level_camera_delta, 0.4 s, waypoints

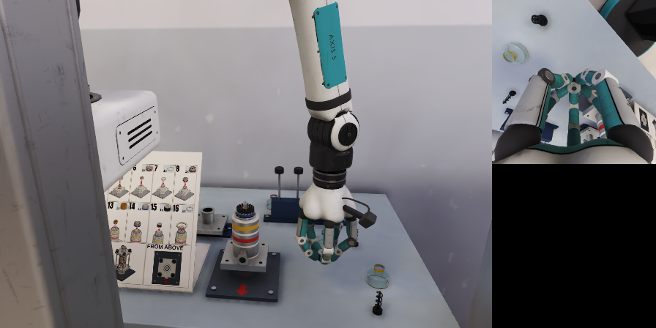R 150 414 635, -1 100 0, -92 0 39, 18, tips 0 -17 145, 16 -6 145, 10 13 145, -10 13 145, -16 -5 145. Base. Camera 520, 0 34 94, 100 1 0

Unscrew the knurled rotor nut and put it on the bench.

R513568494500511499485t500513492i482507489m492483489r511485489l517503490 B500500500
